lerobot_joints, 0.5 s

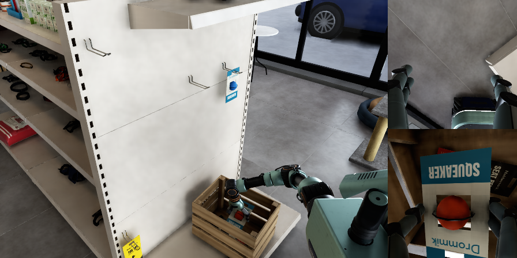R joints -20 63 82 64 -82 32, 269 -591 174, -26 0 -97, 75 -63 -20, 82, tips 0 -54 146, 12 46 146, -12 44 146. L joints 52 0 51 0 -103 90, 656 237 314, 0 0 -100, 0 -100 0, 126, tips 0 75 145, 12 -74 147, -12 -74 147. Torso joints 285. Camera 562 550 1494, -2 -85 -53, -100 2 0
{"right_j1.pos": -19.6, "right_j2.pos": 63.1, "right_j3.pos": 81.7, "right_j4.pos": 64.1, "right_j5.pos": -81.6, "right_j6.pos": 31.9, "right_grip.pos": 65, "right_thumb_x.pos": 0.0, "right_thumb_y.pos": -54.0, "right_thumb_z.pos": 145.6, "right_index_x.pos": 11.5, "right_index_y.pos": 45.6, "right_index_z.pos": 145.9, "right_middle_x.pos": -11.5, "right_middle_y.pos": 44.4, "right_middle_z.pos": 146.0, "left_j1.pos": 51.8, "left_j2.pos": 0.0, "left_j3.pos": 51.0, "left_j4.pos": 0.0, "left_j5.pos": -102.8, "left_j6.pos": 90.0, "left_grip.pos": 100, "left_thumb_x.pos": 0.0, "left_thumb_y.pos": 75.1, "left_thumb_z.pos": 145.4, "left_index_x.pos": 11.5, "left_index_y.pos": -74.1, "left_index_z.pos": 146.5, "left_middle_x.pos": -11.5, "left_middle_y.pos": -74.1, "left_middle_z.pos": 146.5, "t1.pos": 284.7}

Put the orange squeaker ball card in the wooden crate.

{"right_j1.pos": -27.4, "right_j2.pos": 55.7, "right_j3.pos": 76.1, "right_j4.pos": 62.0, "right_j5.pos": -57.7, "right_j6.pos": 25.7, "right_grip.pos": 53, "right_thumb_x.pos": 0.0, "right_thumb_y.pos": -40.5, "right_thumb_z.pos": 145.8, "right_index_x.pos": 11.5, "right_index_y.pos": 37.9, "right_index_z.pos": 146.0, "right_middle_x.pos": -11.5, "right_middle_y.pos": 37.0, "right_middle_z.pos": 146.3, "left_j1.pos": 51.8, "left_j2.pos": 0.0, "left_j3.pos": 50.9, "left_j4.pos": 0.0, "left_j5.pos": -102.7, "left_j6.pos": 90.0, "left_grip.pos": 100, "left_thumb_x.pos": 0.0, "left_thumb_y.pos": 75.2, "left_thumb_z.pos": 145.4, "left_index_x.pos": 11.5, "left_index_y.pos": -74.1, "left_index_z.pos": 146.5, "left_middle_x.pos": -11.5, "left_middle_y.pos": -74.1, "left_middle_z.pos": 146.5, "t1.pos": 284.7}
